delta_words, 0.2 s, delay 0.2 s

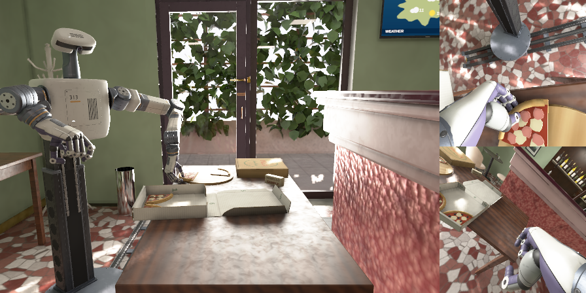R -416 198 826, 8 100 1, 99 -8 8, 28, tips 16 17 107, 16 77 108, 6 44 74, -9 40 66, -21 39 60. L -207 440 1503, 57 77 29, 68 -64 35, 10, tips 15 -35 124, 21 -61 126, 4 -59 124, -12 -55 121, -27 -57 109. Base. Camera 1282, 0 18 98, 100 1 0

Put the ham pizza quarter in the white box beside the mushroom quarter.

R right 0 open 1t500500500i500500500m500500500r500500500l500500500 L right 1 up 12 close 10t501485494i499511496m500503499r500499500l500499500 B500500500
